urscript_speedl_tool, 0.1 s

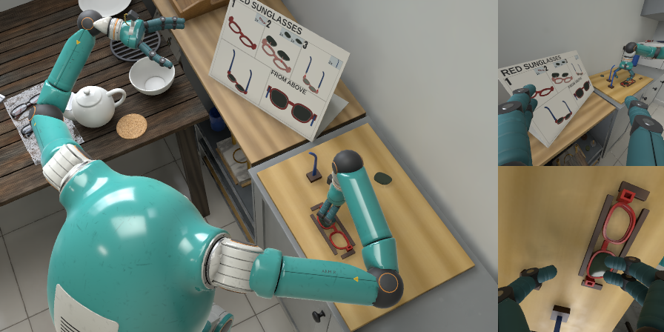R 192 1479 759, -1 100 0, -68 -1 -74, 62, tips 0 -41 131, 12 38 131, -12 38 131. L -254 1253 1172, 97 20 -16, -17 5 -98, 126, tips 0 75 145, 12 -74 147, -12 -74 147. Base. Camera 2322, -3 85 52, 100 3 0

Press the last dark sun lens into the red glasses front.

speedl(in_tool([0.056, -0.226, -0.015, 0.03, 0.06, -0.17]), a=5) # right
rq_move(161) # right
set_thumb([0.000, 0.010, 0.011]) # right
set_index([0.000, 0.005, 0.010]) # right
set_middle([0.000, -0.018, 0.004]) # right
speedl(in_tool([0.000, 0.000, 0.000, 0.00, 0.00, 0.00]), a=5) # left
rq_move(0) # left
set_thumb([0.000, 0.000, 0.000]) # left
set_index([0.000, 0.000, 0.000]) # left
set_middle([0.000, 0.000, 0.000]) # left
set_base([0.000, 0.000, 0.00])
